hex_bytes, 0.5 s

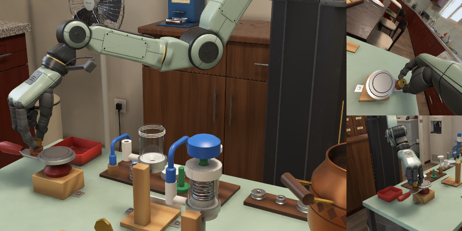R -325 443 1123, 0 100 0, -80 -1 -60, 0, tips 4 44 149, 34 71 150, 8 53 84, -14 49 76. Camera 563, 0 33 95, 100 0 0

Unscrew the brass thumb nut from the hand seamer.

800800800800800800E5E81B70B8187DF8E2827800800800800800800
